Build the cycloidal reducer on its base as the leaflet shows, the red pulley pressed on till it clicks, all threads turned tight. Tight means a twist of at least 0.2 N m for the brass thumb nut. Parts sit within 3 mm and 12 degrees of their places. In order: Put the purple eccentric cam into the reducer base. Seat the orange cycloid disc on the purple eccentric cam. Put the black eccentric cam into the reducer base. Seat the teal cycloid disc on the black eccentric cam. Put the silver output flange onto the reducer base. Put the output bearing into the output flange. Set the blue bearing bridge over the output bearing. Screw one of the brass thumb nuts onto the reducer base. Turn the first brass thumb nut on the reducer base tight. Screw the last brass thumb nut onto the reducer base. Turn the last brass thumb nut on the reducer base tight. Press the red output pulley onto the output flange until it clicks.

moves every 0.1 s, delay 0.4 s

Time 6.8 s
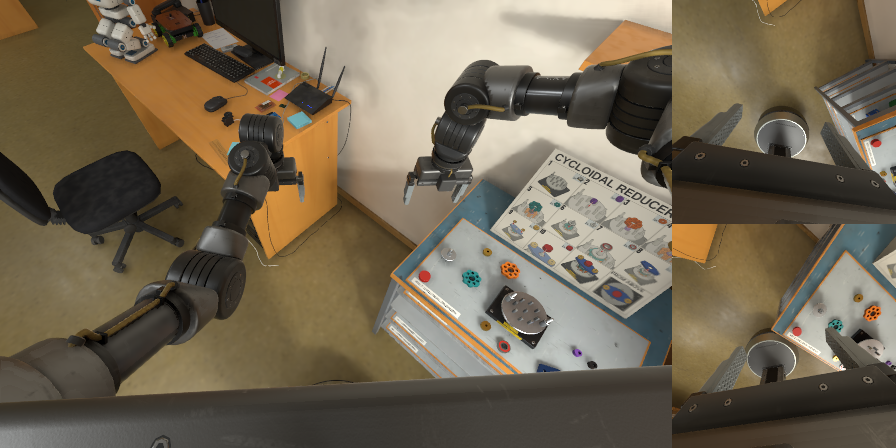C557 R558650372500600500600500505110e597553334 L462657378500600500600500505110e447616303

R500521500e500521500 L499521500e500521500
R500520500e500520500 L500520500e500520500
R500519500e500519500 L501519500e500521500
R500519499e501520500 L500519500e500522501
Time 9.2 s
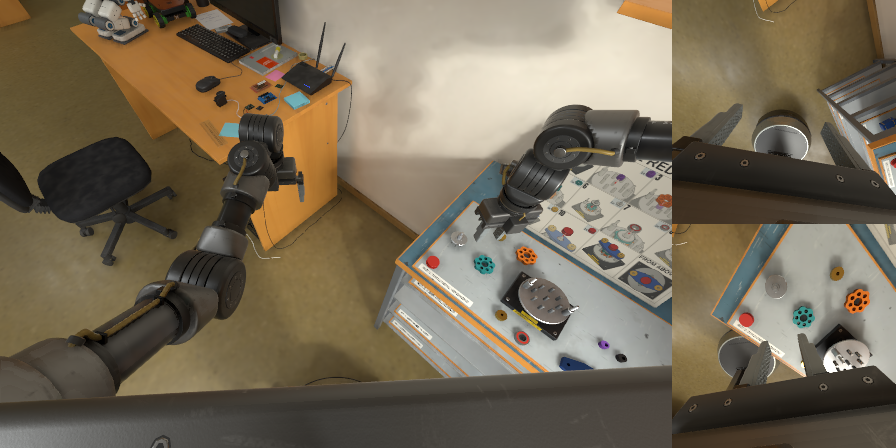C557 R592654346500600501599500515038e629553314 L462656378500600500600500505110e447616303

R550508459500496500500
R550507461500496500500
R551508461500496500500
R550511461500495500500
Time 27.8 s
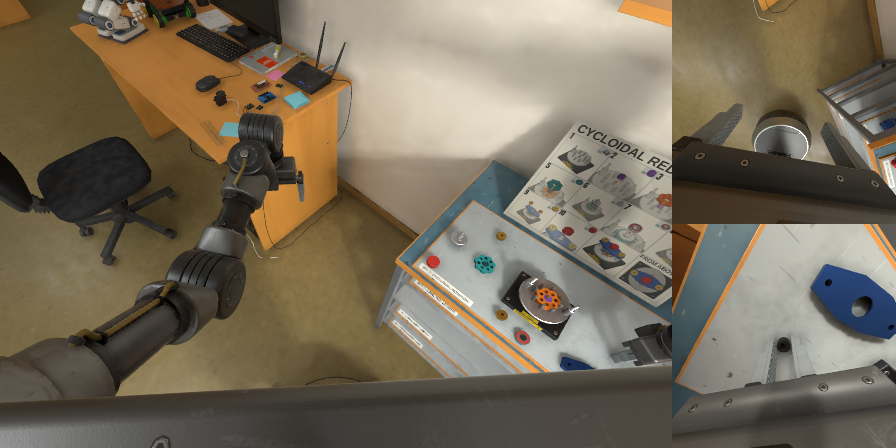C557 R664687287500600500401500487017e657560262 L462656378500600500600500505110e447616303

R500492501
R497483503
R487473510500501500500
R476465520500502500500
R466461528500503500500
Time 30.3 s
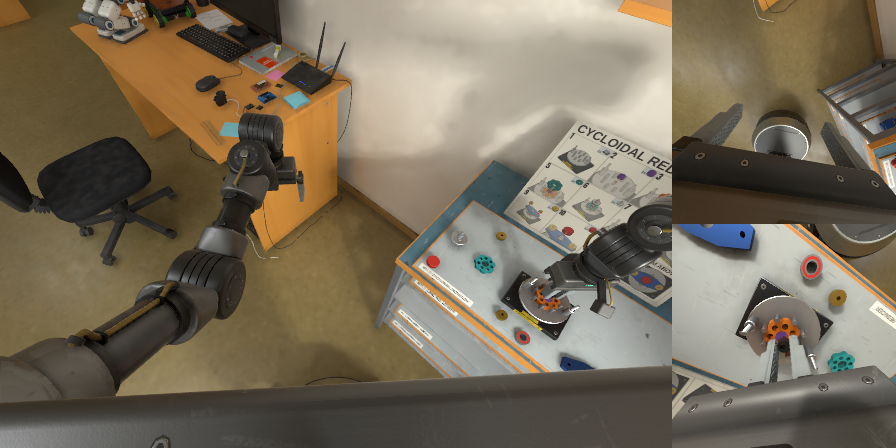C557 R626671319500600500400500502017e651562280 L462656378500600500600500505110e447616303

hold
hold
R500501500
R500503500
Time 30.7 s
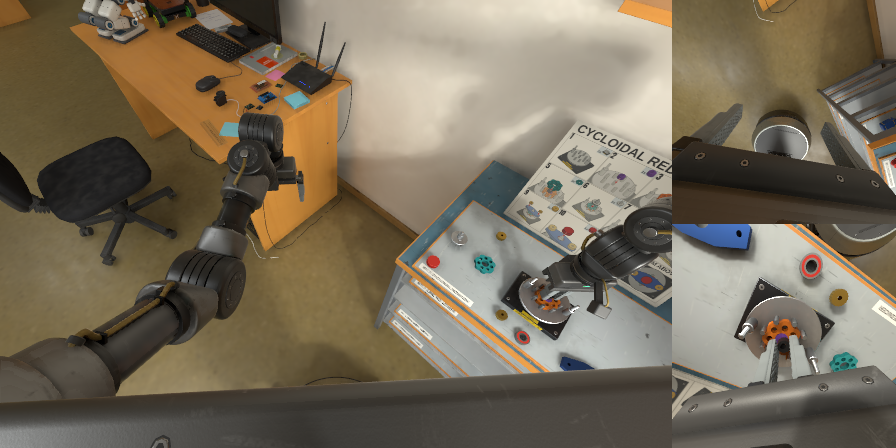C557 R626673319500600499400500503017e651562281 L462656378500600500600500505110e447616303

R500504500
R500503500500500500510
R500501500500500500507
hold
R500500500
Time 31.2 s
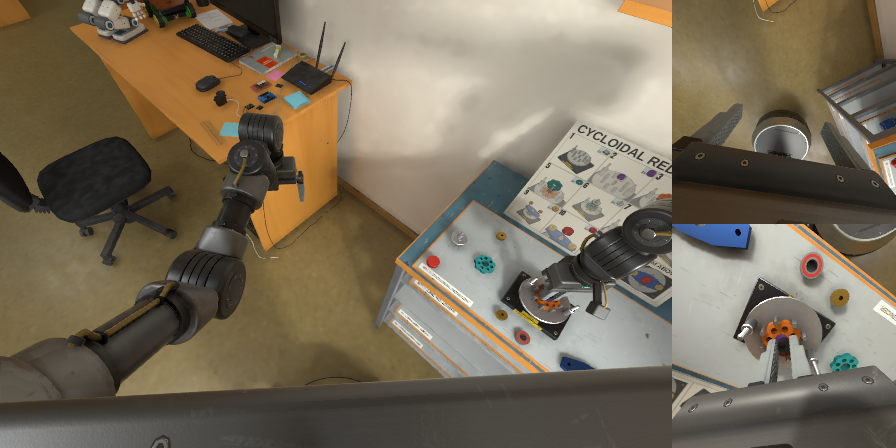C557 R626674319500600500400500503017e651563281 L462656378500600500600500505110e447616303

hold
hold
hold
R500493500
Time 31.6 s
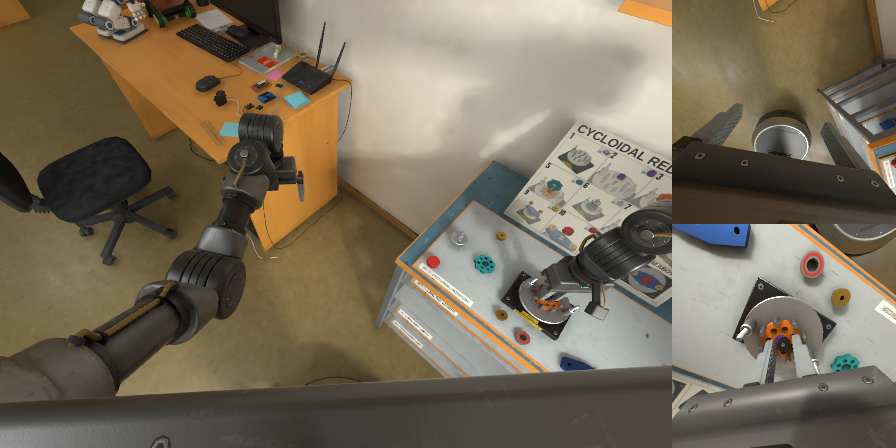C557 R626674319500600500400500503024e651563281 L462656378500600500600500505110e447616303

R500484500
R499474500
R496470502
R488475513500501500500
R477484525500502500540
R466494537500504500540
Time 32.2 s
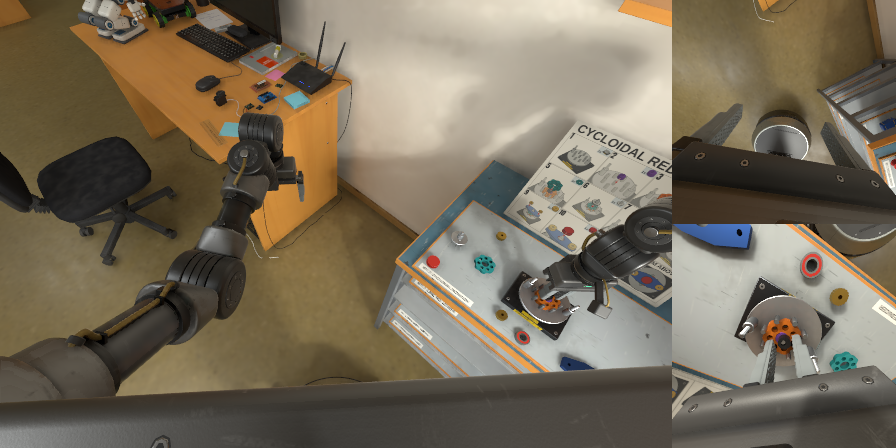C557 R626672319500600500400500503024e651562280 L462656378500600500600500505110e447616303

R459502544500505500540
R459517544499505500532e466515552
R465530537499504499500
R474537527500504499500
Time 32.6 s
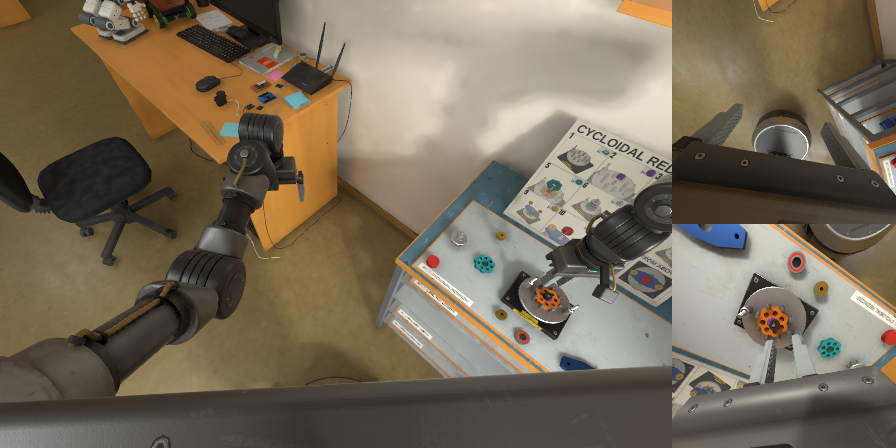C557 R621662324500600500400500505026e651559283 L462655378500600500600500505110e447616303

R483536517501503500500
R492528509
R498517503
R500508500
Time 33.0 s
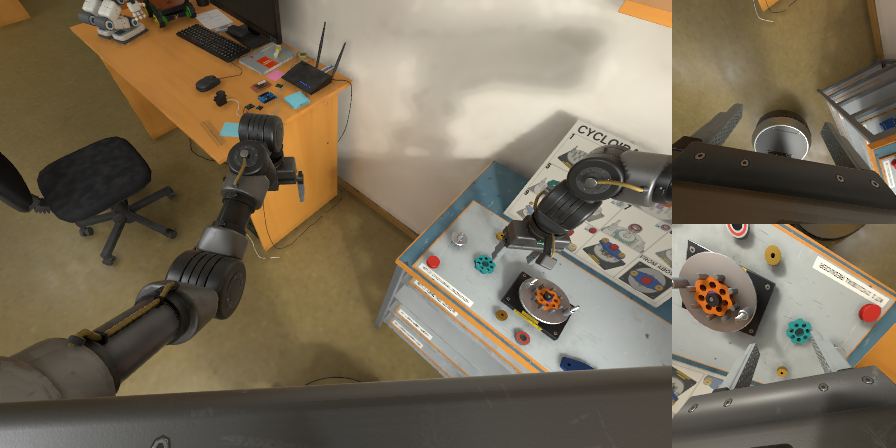C557 R606668341500600499401500511072e638566302 L462656378500600500600500505110e447616303

hold
hold
R500499500
hold
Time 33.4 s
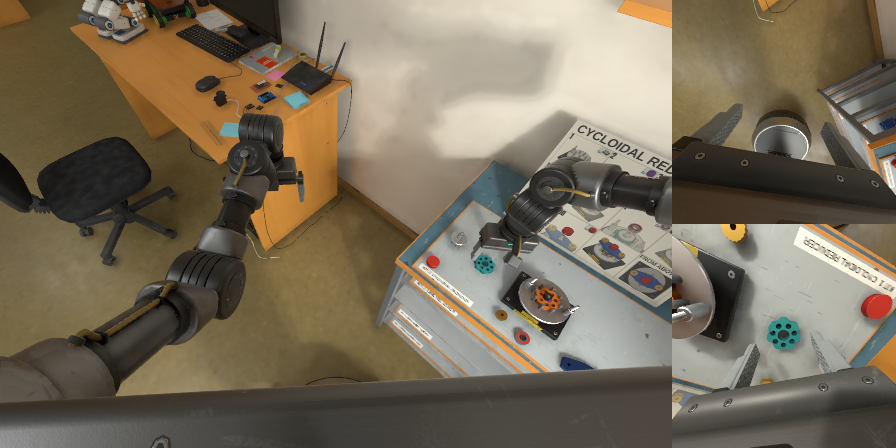C557 R601680346500600499401500514072e630573308 L462656378500600500600500505110e447616303

hold
R500507500
R500514500
R500516500
R500514500
R500508500
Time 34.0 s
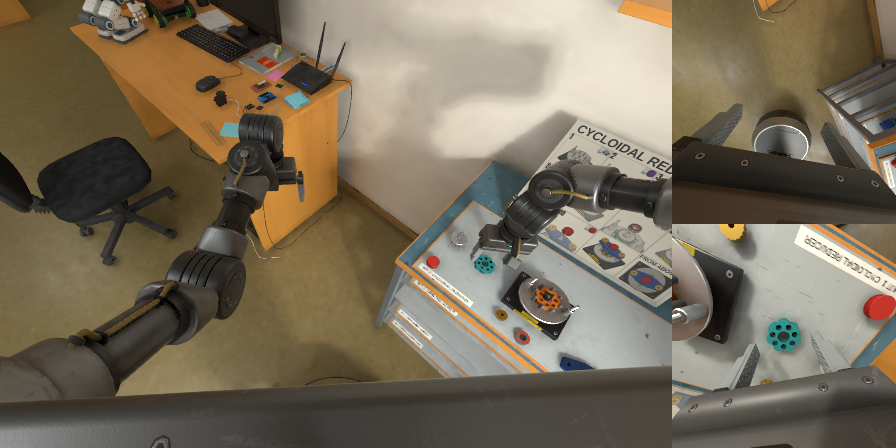C557 R601680346500600500401500514072e631574308 L462656378500600500600500505110e447616303

hold
hold
R500500499500500500460
R500500500500500500460
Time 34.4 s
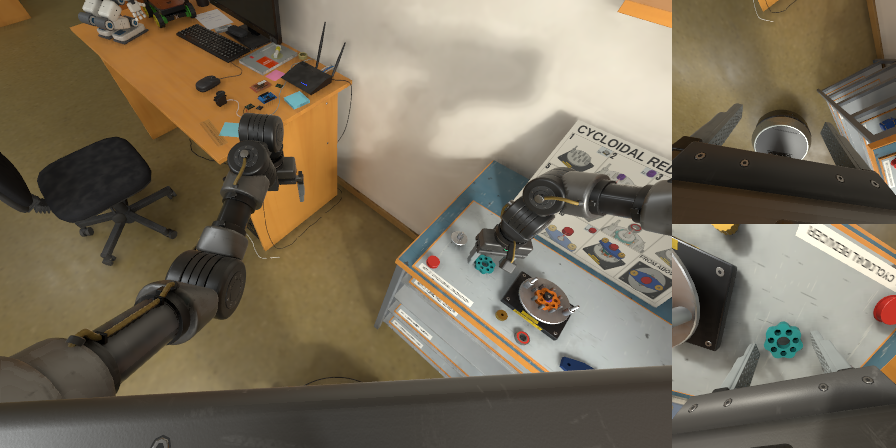C557 R601686347500600500401500514072e628577308 L462656378500600500600500505110e447616303

R500500500500500500460
R500499500500500500460
R499499500500500500460
R500500500500500500490
R500500500500500500490
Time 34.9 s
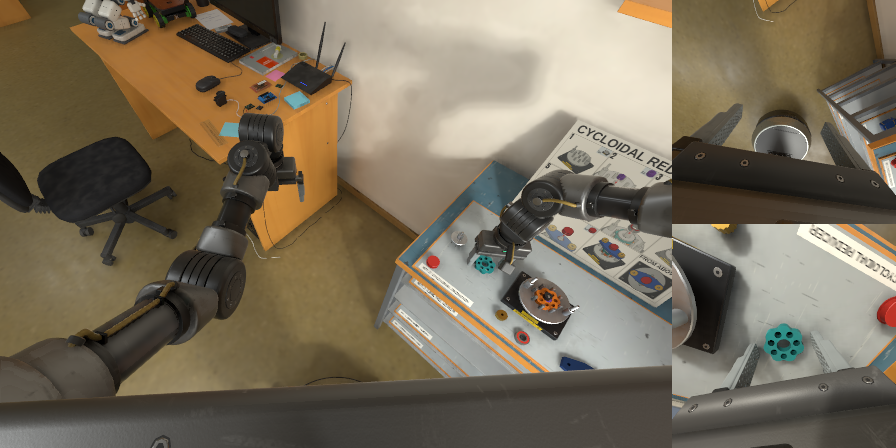C557 R601687346500600500401500514067e628578309 L462656378500600500600500505110e447616303

R500500500500500500490
hold
hold
hold
hold
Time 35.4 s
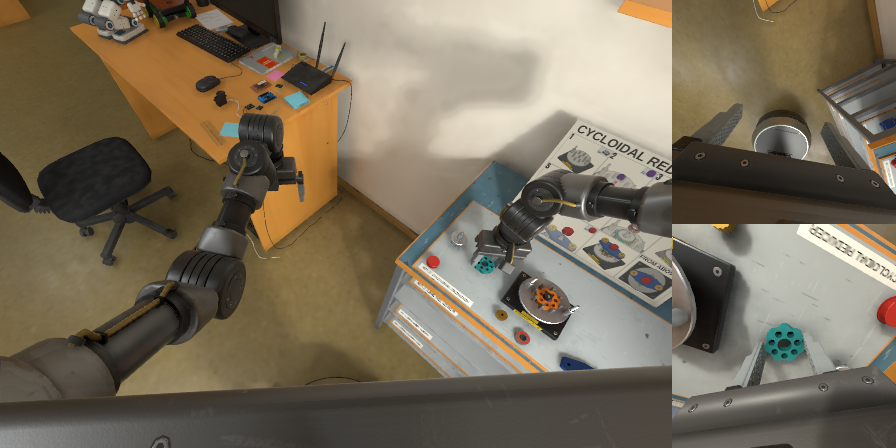C557 R601687346500600500401500514052e628578309 L462656378500600500600500505110e447616303

R500492499
R501483498
R506470493500498500500
R512460486500495500500
R520453478500492500500
R526454471499490500500
R533465464499489500500
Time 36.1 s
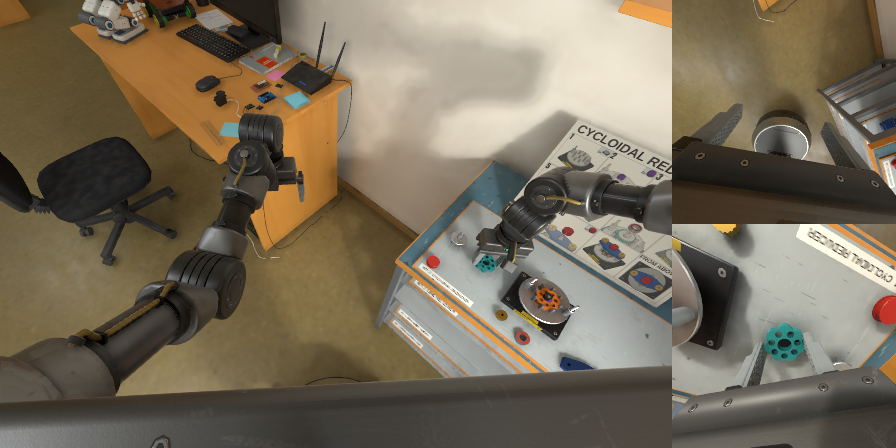C557 R601684346500600500401500514052e630576308 L462656378500600500600500505110e447616303

R537478458499489500500
R538493458499490500500
R533505464500492501500
R521517476
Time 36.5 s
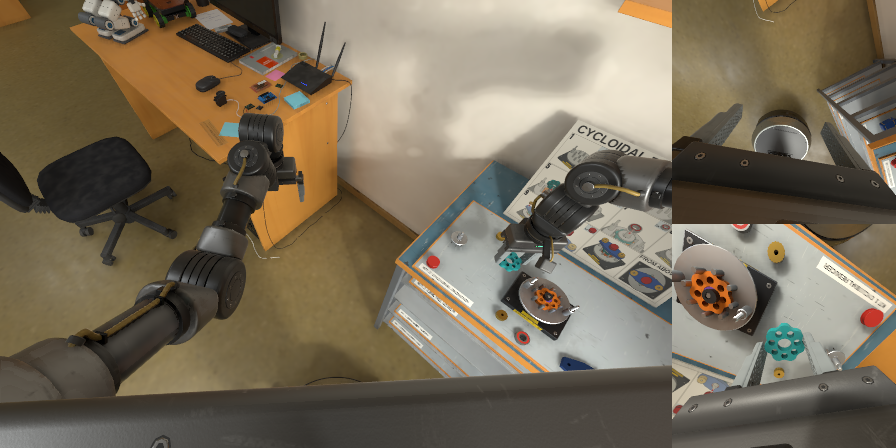C557 R609666338500600501400500504052e642564298 L462656378500600500600500505110e447616303

R509523489500498500500e501503497
R502521498
R500514501
hold
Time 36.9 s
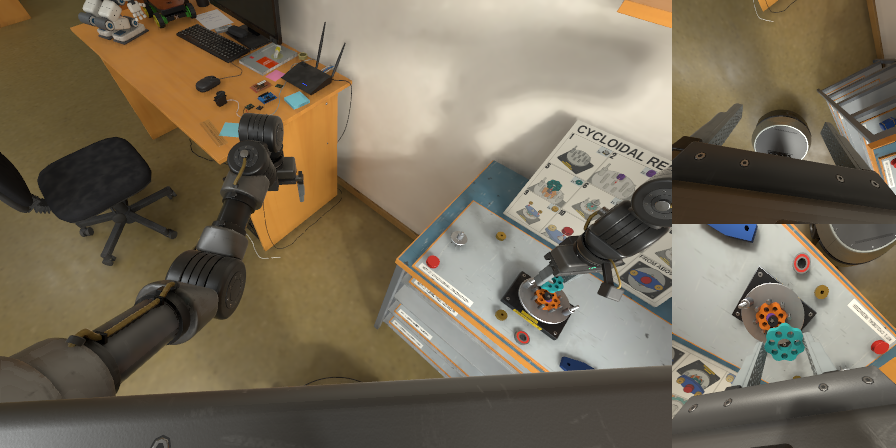C557 R623661322500600500401500489052e652559280 L462656378500600500600500505110e447616303

R500502499
hold
hold
R500501501
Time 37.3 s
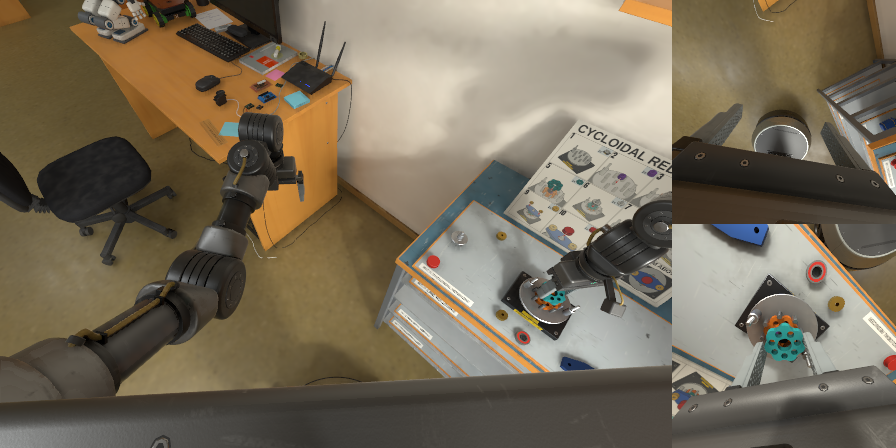C557 R626669319500600500401500488052e652560279 L462656378500600500600500505110e447616303

R501502501
R501503500
R500503499
R500503499
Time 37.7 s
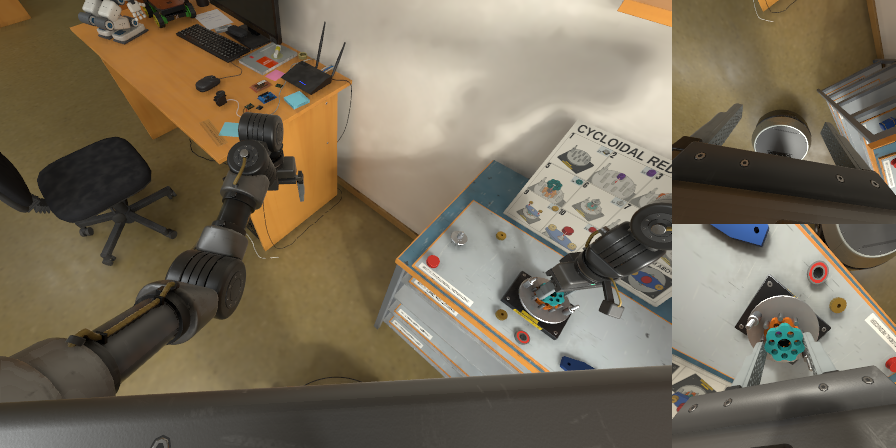C557 R626670319500600500401500488052e652561280 L462656378500600500600500505110e447616303

R500503500
R500502500
hold
hold
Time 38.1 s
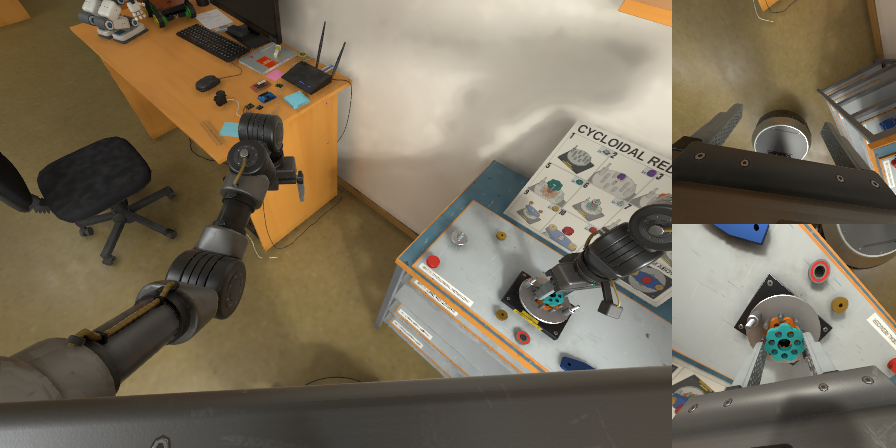C557 R626671319500600500401500488052e652561280 L462655378500600500600500505110e447616303

R500501500
R500503500500500500510
R499502500500500500508
hold
R500501500
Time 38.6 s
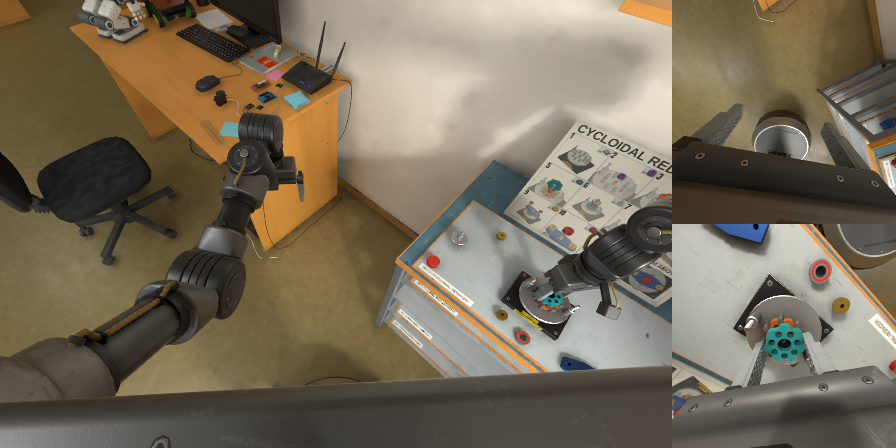C557 R626672319500600500401500488052e651561280 L462656378500600500600500505110e447616303

hold
hold
hold
hold
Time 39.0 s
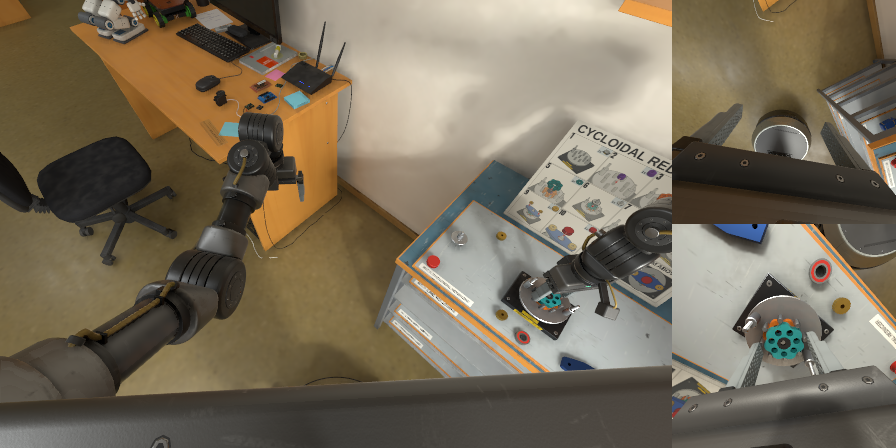C557 R626672319500600500401500488060e651562281 L462656378500600500600500505110e447616303

R500494500
R500487500
R499478501
R497474503
R491477513
R482485525499500500490
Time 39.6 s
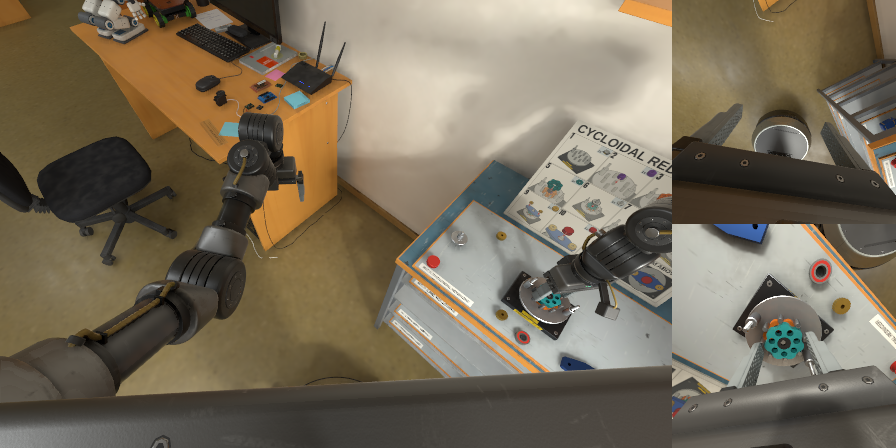C557 R626672319500600500401500488060e651562280 L462656378500600500600500505110e447616303

R473493539
R468499546
R465504549
R466507548
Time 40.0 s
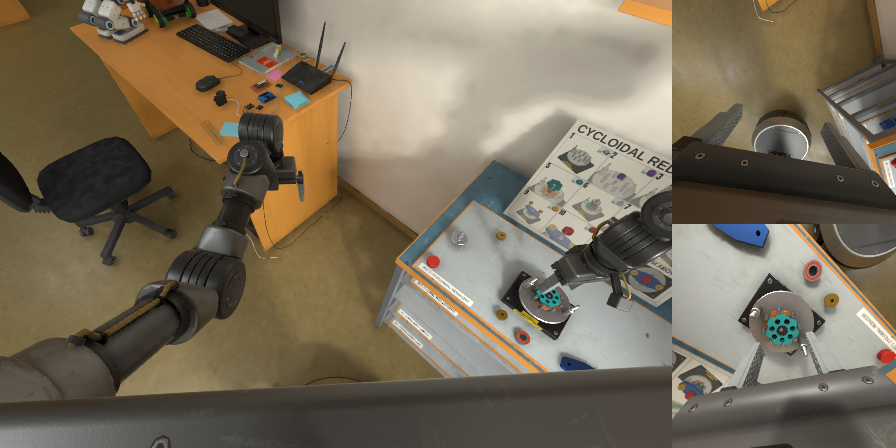C557 R625662321500600500401500488060e652558280 L462655378500600500600500505110e447616303

R466510548e463509545
R466511548e458509545
R466512548
R466512548
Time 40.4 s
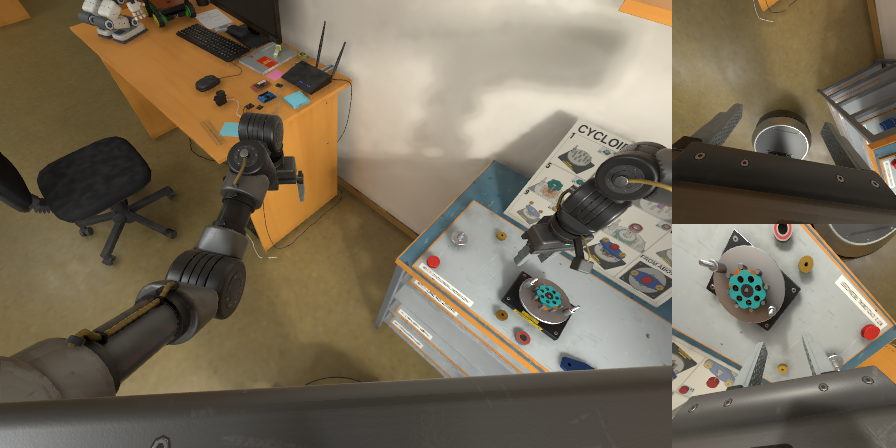C557 R613661339500600499401500488050e643561296 L462656378500600500600500505110e447616303

R468513545
R470515541
R479519530
R487521519
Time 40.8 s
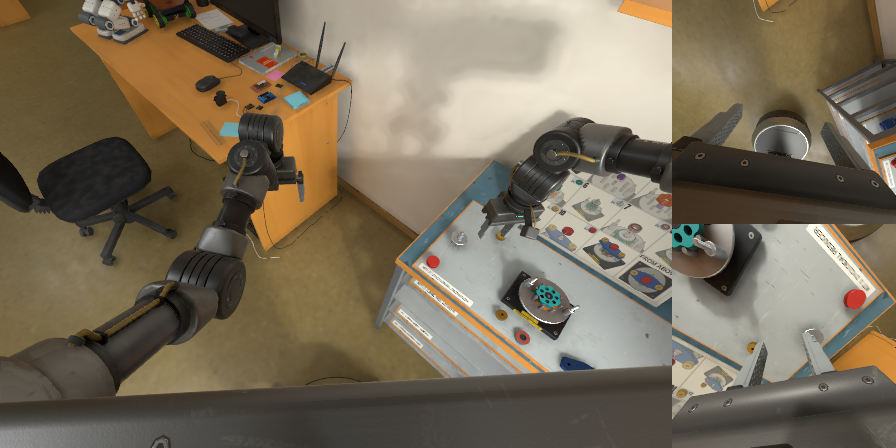C557 R598666359500600499401500488050e626566315 L462656378500600500600500505110e447616303

R495518508
R499513502
R502506500
hold
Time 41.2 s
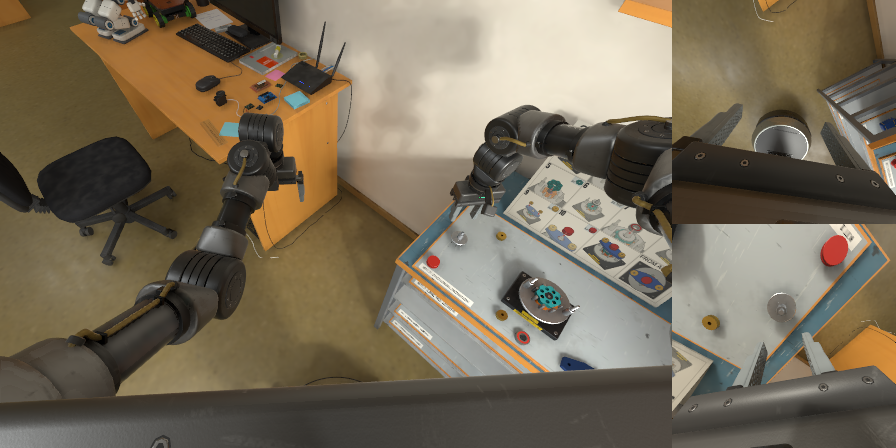C557 R586673376500600499401500488050e605572327 L462656378500600500600500505110e447616303

hold
hold
R500502492
R502503484
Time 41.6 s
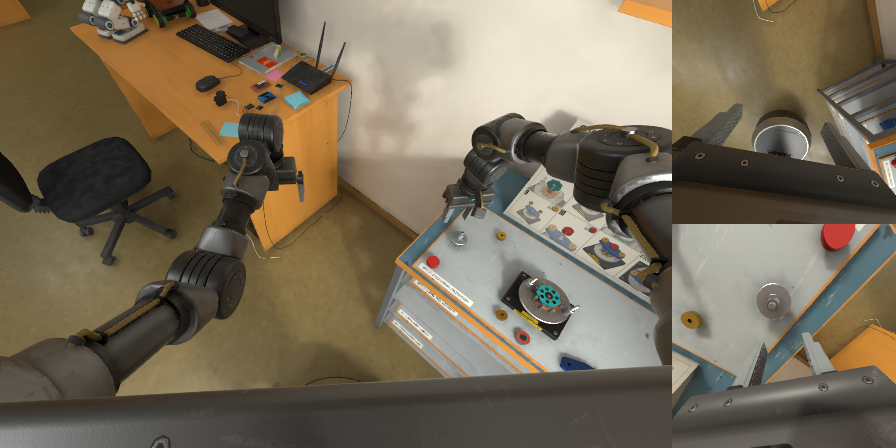C557 R585678378500600499401500488050e599576329 L462656378500600500600500505110e447616303

R503505476
R504505473
R503505476
R502504482
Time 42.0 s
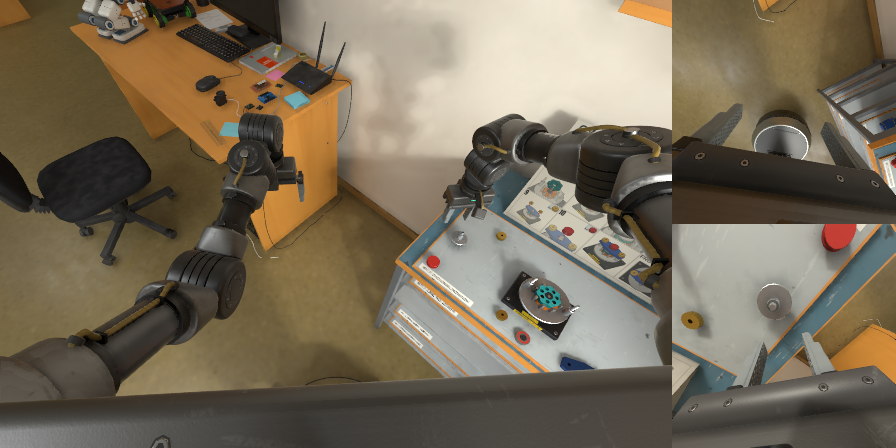C557 R585679377500600500401500488050e600576328 L462656378500600500600500505110e447616303

R500502490500500500500
R500501497
hold
R500500500500500500460
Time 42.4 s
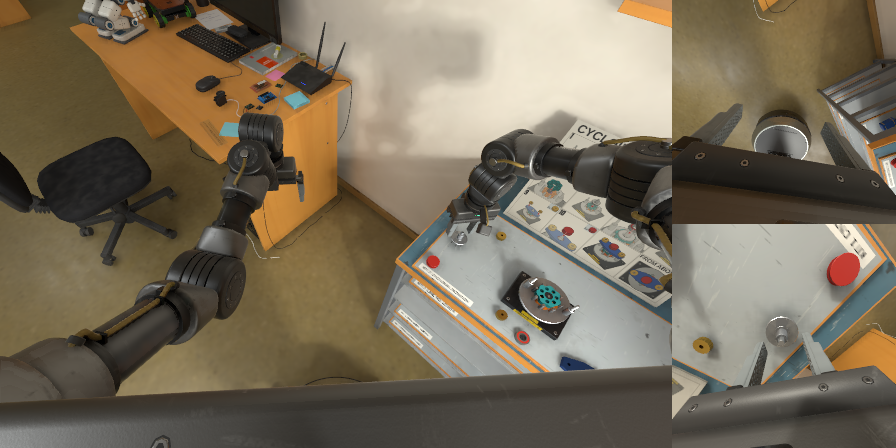C557 R586681367500600500401500488050e610576323 L462656378500600500600500505110e447616303

R500499500500500500460
R500499500500500500460
R500500500500500500468
hold
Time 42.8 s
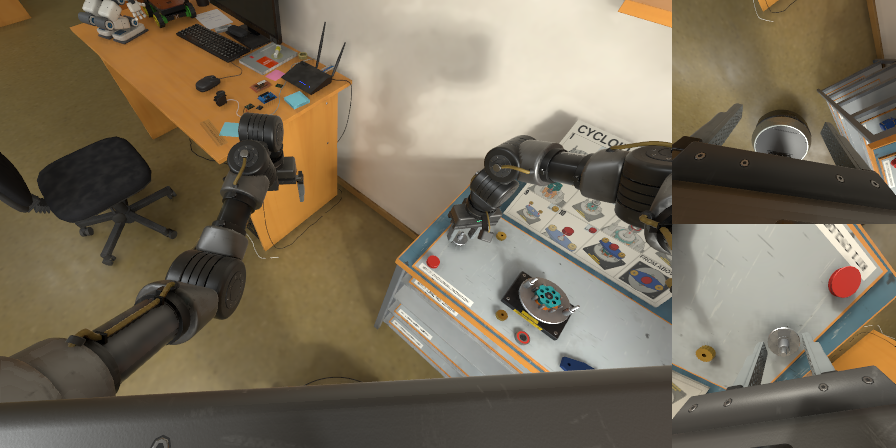C557 R587682365500600500401500488050e612577322 L462656378500600500600500505110e447616303

hold
hold
hold
R500493499
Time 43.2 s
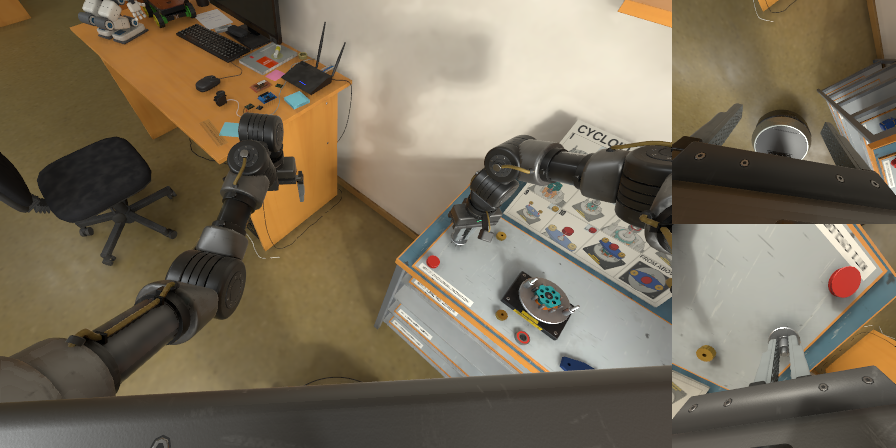C557 R587681365500600500401500488014e612577322 L462656378500600500600500505110e447616303

R502485497
R511476488
R521471476500501500500
R530468466
R535469458499502500500
R537471457499502500500e543476462
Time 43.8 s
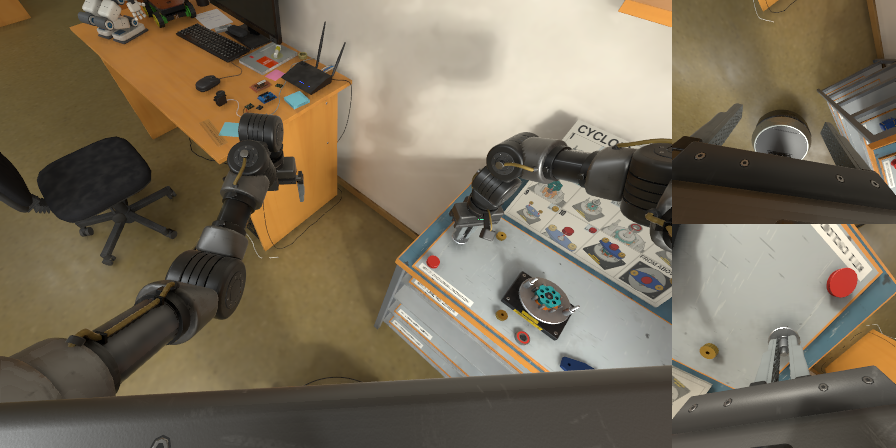C557 R587678364500600500401500488014e614575321 L462656378500600500600500505110e447616303

R537472457499502500500
R538474455499502501500
R539479454
R539491455500502500500
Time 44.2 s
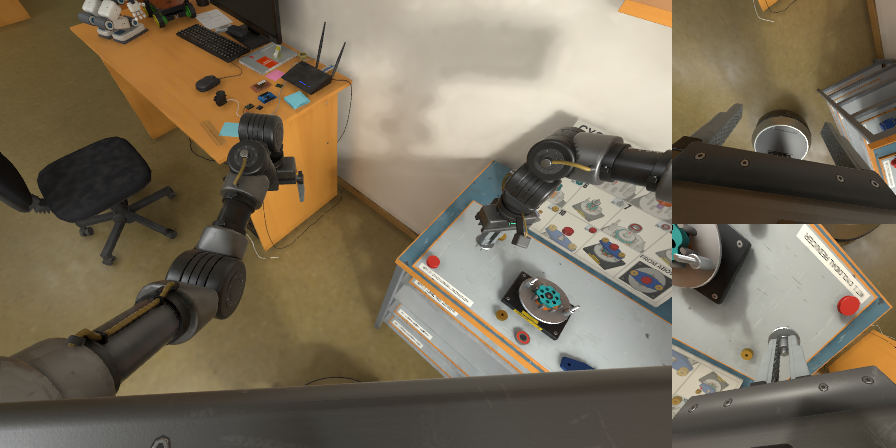C557 R598666351501600501401501490014e631566310 L462656378500600500600500505110e447616303

R536503458500502500500
R527515468
R517523480499501500500
R508522491
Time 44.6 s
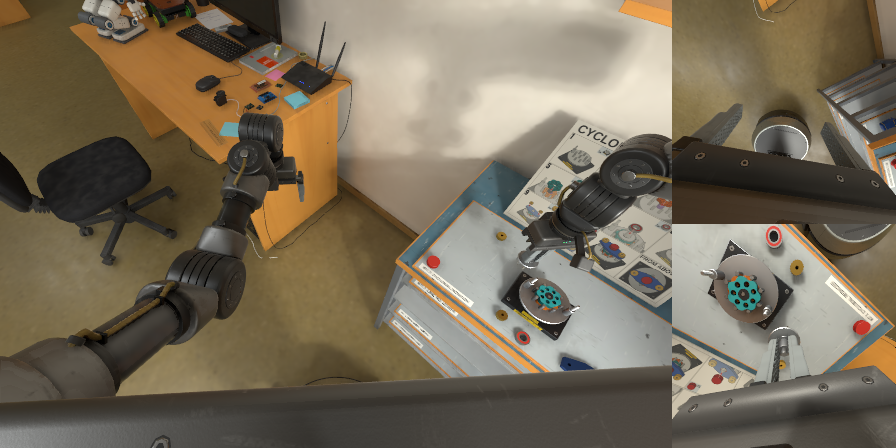C557 R614655333500600500400500492014e647558291 L462656378500600500600500505110e447616303

R503515497
R500507499
hold
hold
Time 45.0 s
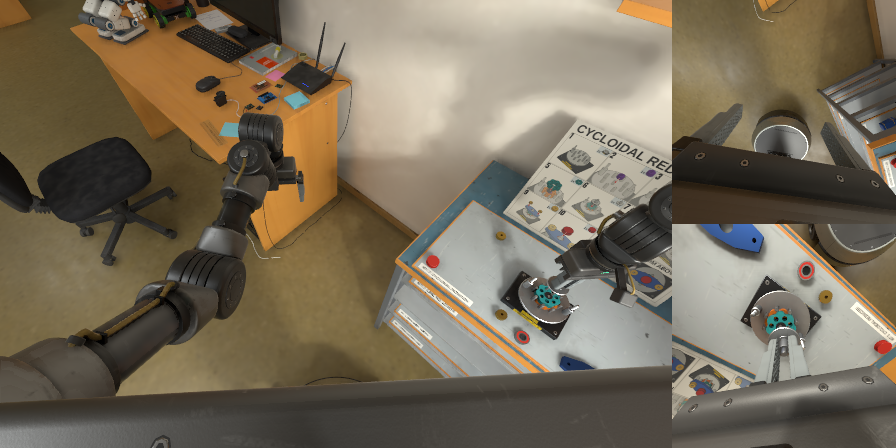C557 R625660320500600500400500494014e653558277 L462656378500600500600500505110e447616303

R500499500
hold
R500501500
R500502499
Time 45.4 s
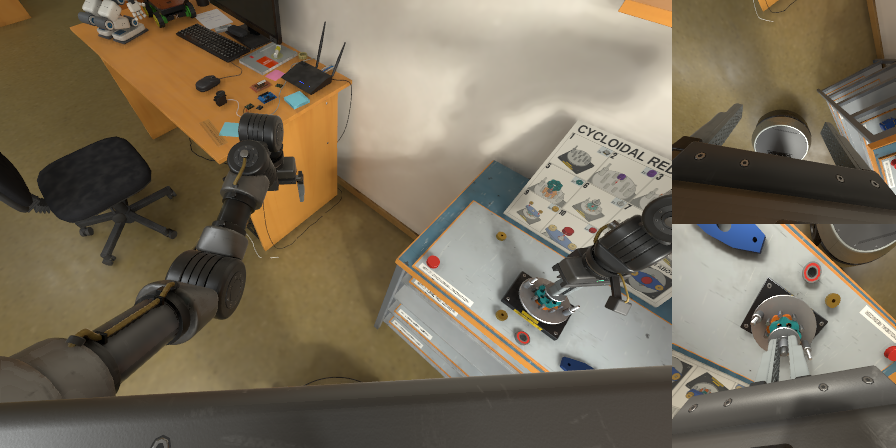C557 R626665319500600500400500495014e653559277 L462656378500600500600500505110e447616303

R500504499
R500504499
R500504500
R500503500
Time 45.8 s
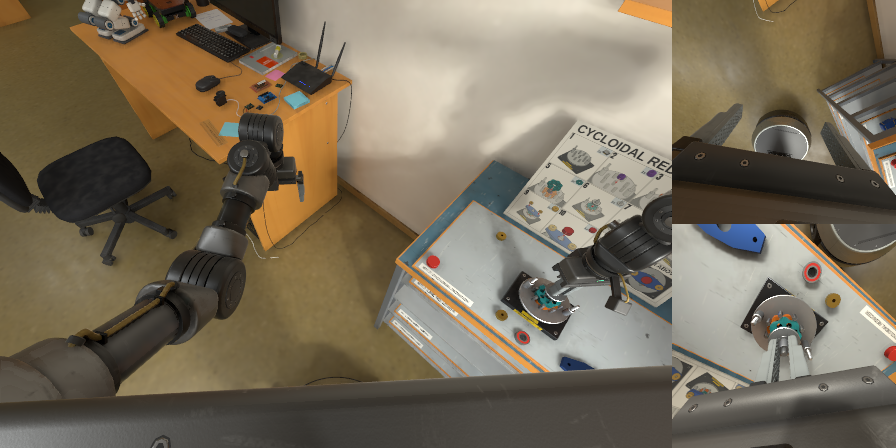C557 R626665319500600499400500495014e653559277 L462656378500600500600500505110e447616303

R499502500
hold
hold
hold
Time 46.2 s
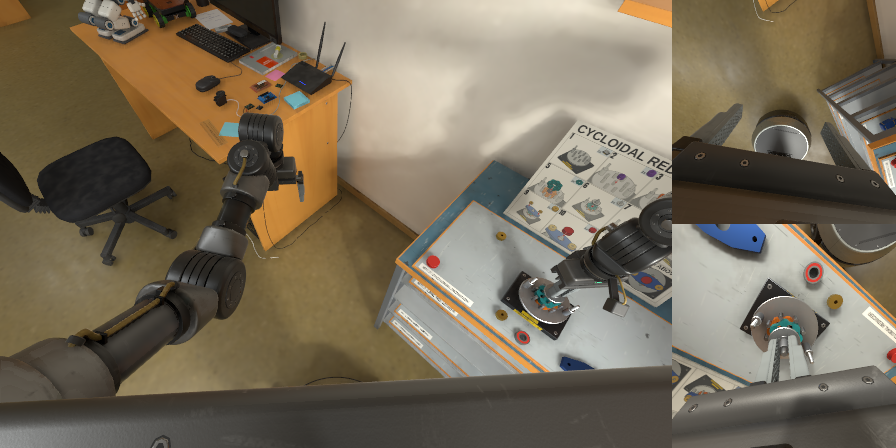C557 R627667318500600499400500495014e653560278 L462656378500600500600500505110e447616303

R500503500
R500506500
R500507500
R500507500
R500505499
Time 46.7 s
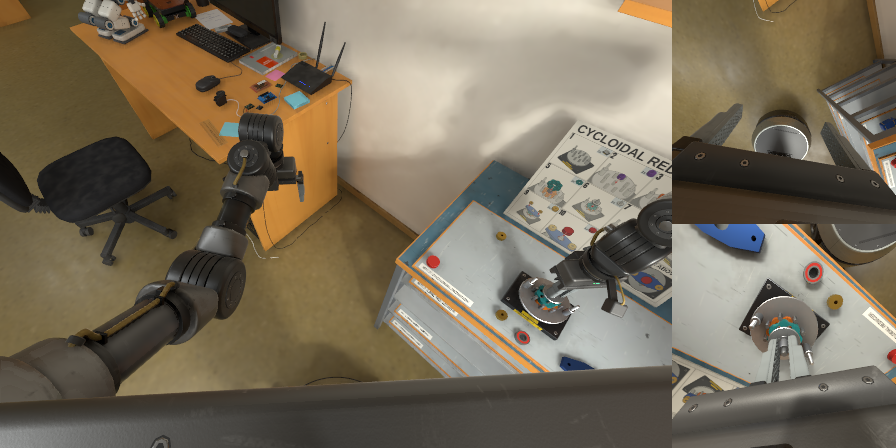C557 R626667318500600500400500495014e653560278 L462656378500600500600500505110e447616303

R500503499501500500510
R500501500
R500501500500500500500
hold
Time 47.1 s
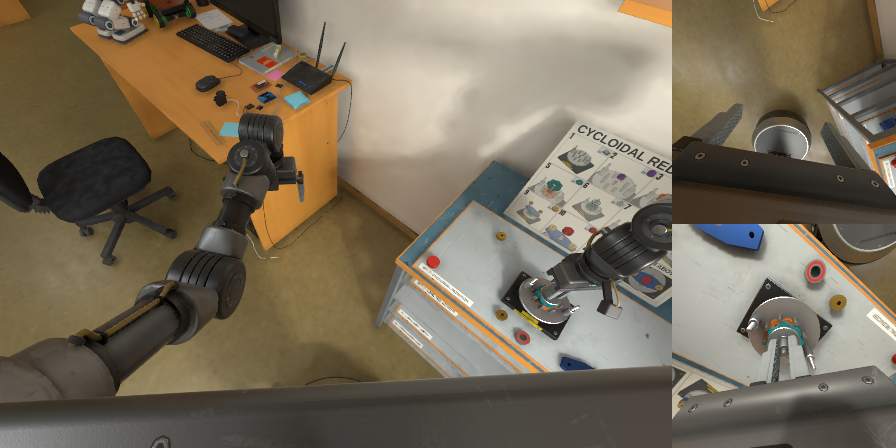C557 R626670318500600499400500494014e652561279 L462656378500600500600500505110e447616303

hold
hold
hold
hold
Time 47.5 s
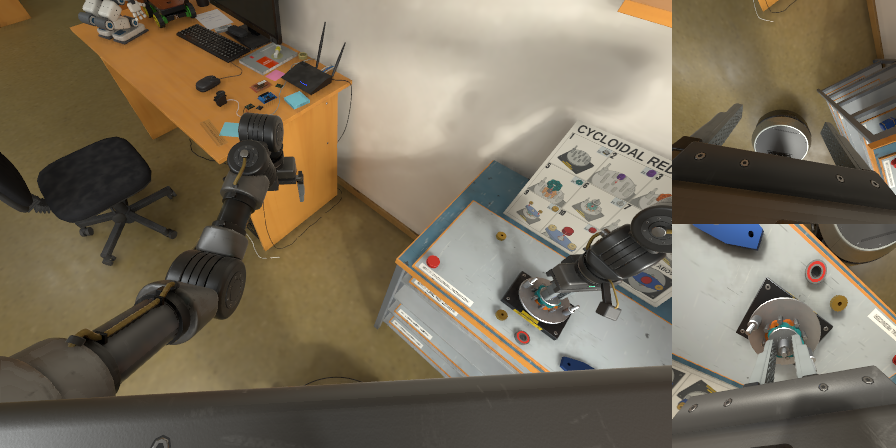C557 R626671318500600500400500494024e652562279 L462656378500600500600500505110e447616303

R500493500
R500485500
R497477497
R492476491500501500528
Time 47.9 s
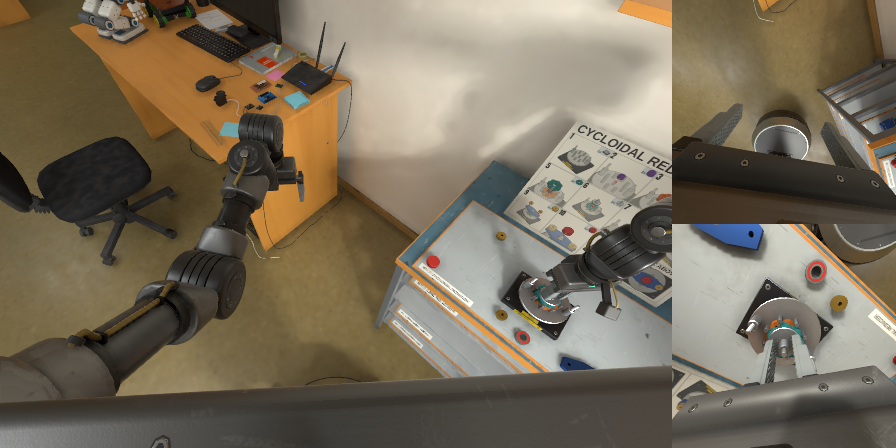C557 R627671318500600500400500494024e652562279 L462656378500600500600500505110e447616303

R483484479500503500500
R475497467500505500500
R470517461499506500500e501505498
R472532465500505500500e496513507
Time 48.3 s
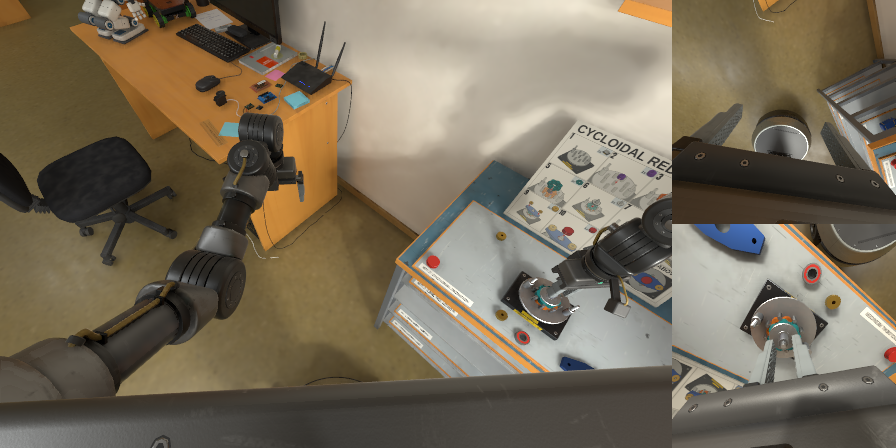C557 R626664317500600500400500495024e653559277 L462656378500600500600500505110e447616303

R478538474500504500500
R486536483500503500500
R494526491
R498516497
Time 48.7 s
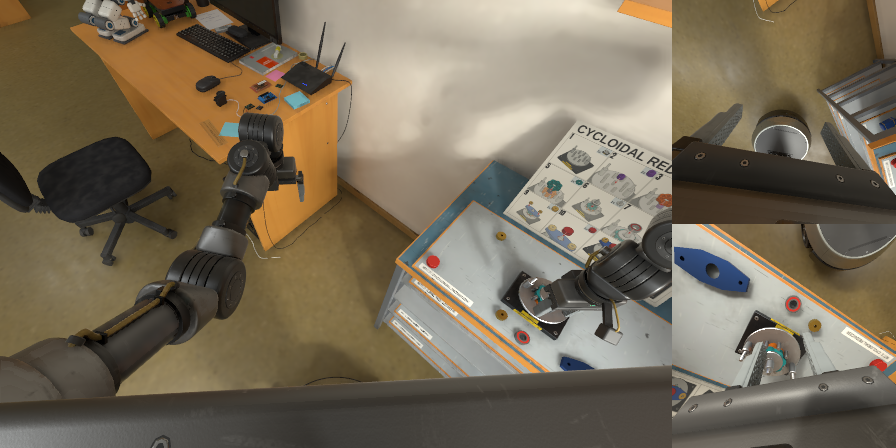C557 R615666305500600500400500502052e655559274 L462656378500600500600500505110e447616303

R500507500
R500502500
hold
hold
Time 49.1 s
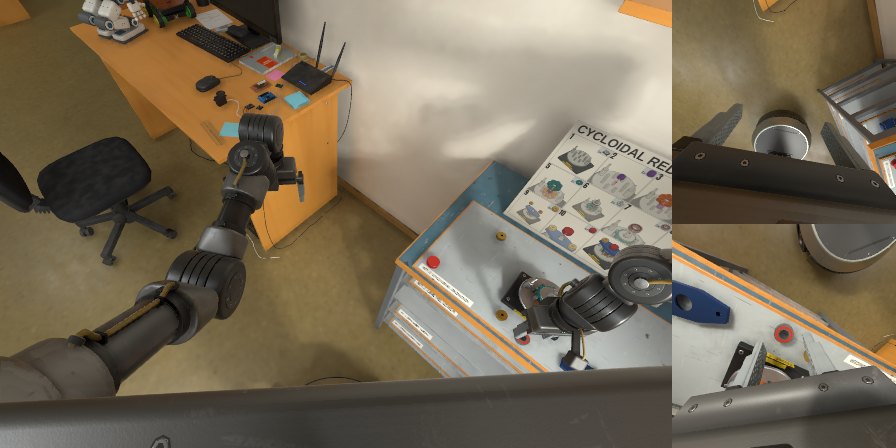C557 R611679298501600500400501505052e652567277 L462656378500600500600500505110e447616303

R500508500
R500516500
R500518500
R499514500
R500508500
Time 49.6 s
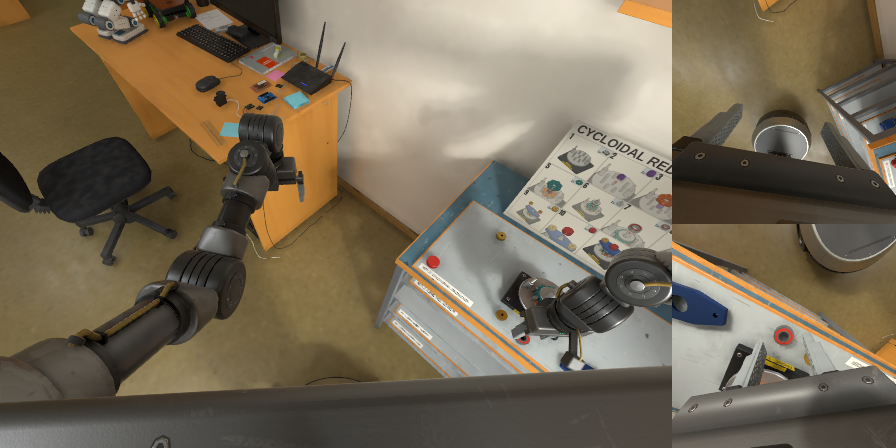C557 R611680298500600500400500505052e651568278 L462656378500600500600500505110e447616303

hold
hold
R499500500500500500460
R499500500500500500460
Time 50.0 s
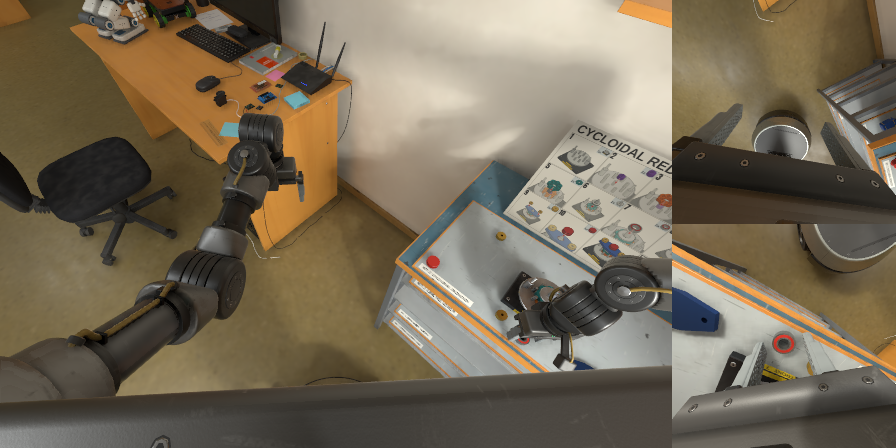C557 R610687298500600500400500505052e649572280 L462656378500600500600500505110e447616303

R500500500500500500460
R500499500500500500460
hold
hold
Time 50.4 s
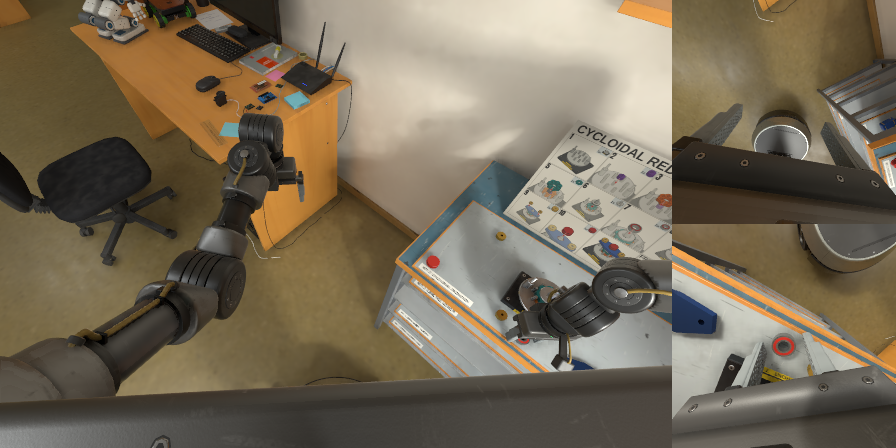C557 R610688298500600500400500505048e649572280 L462656378500600500600500505110e447616303

R500500500
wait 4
R500494500
R500486501
R502473503
R505463506
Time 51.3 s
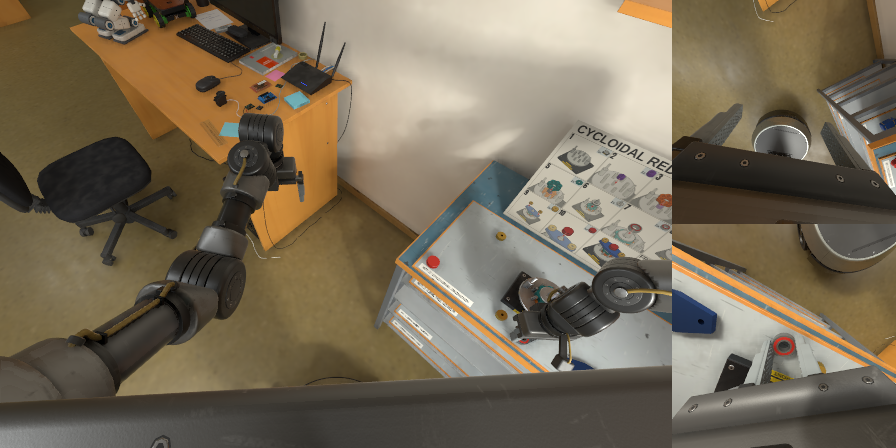C557 R610688298500600500400500505031e649572280 L462656378500600500600500505110e447616303

R511456515
R518456523
R524461531
R527470535
